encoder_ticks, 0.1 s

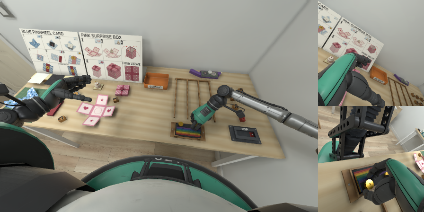R joints 48 49 -75 89 101 -76 -101, 351 -171 47, 0 0 -100, -65 76 0, 30, tips 15 24 124, 24 69 125, 7 69 125, -10 40 65, -22 39 59. L joints -32 14 43 130 91 -57 21, 350 321 285, 43 -84 -34, -90 -44 -4, 96, tips 15 12 123, 21 -106 124, 4 -106 125, -13 -107 122, -28 -104 102. Torso joints 372. Base. Camera 81 8 618, 55 7 -84, 12 -99 0
2599,2600,1199,3056,3193,1186,896,30,15,24,124,24,69,125,7,69,125,-10,40,65,-22,39,59,1684,2202,2537,3531,3079,1404,2283,96,15,12,123,21,-106,124,4,-106,125,-13,-107,122,-28,-104,102,372,0,0,2048

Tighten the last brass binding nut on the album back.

2666,2499,1137,2983,3134,1012,662,30,15,25,124,24,68,125,7,68,125,-10,41,66,-21,40,59,1684,2202,2537,3531,3081,1403,2283,96,15,12,123,21,-106,124,4,-106,125,-13,-107,122,-28,-104,102,372,0,0,2048
